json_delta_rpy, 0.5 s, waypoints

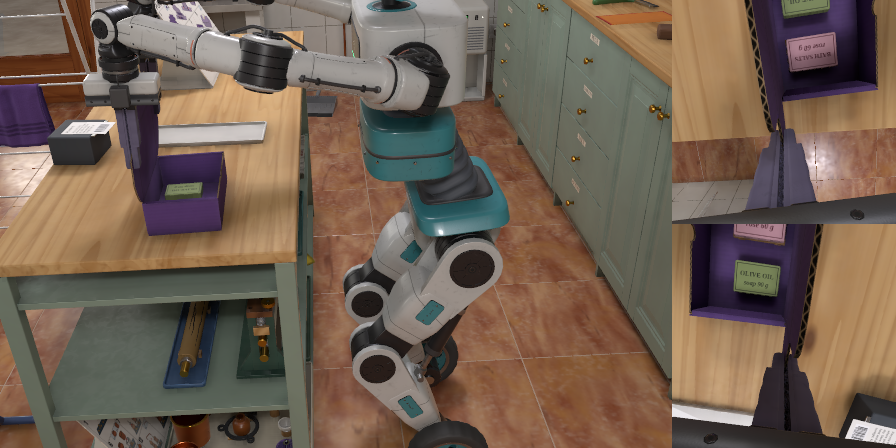R 597 -70 182, 5 0 -100, 100 0 5, 2. L 591 215 183, 5 0 -100, -100 -3 -5, 2. Base. Camera 254 1517 762, -3 -87 -50, -100 6 -4

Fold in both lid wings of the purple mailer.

{"right": {"position": {"x": -18.6, "y": 4.2, "z": -0.5}, "rotation": {"roll": 1.6, "pitch": 0.1, "yaw": -28.1}, "grip": 0.00}, "left": {"position": {"x": -18.5, "y": -5.4, "z": -0.6}, "rotation": {"roll": -1.5, "pitch": -0.1, "yaw": 28.2}, "grip": 0.00}}
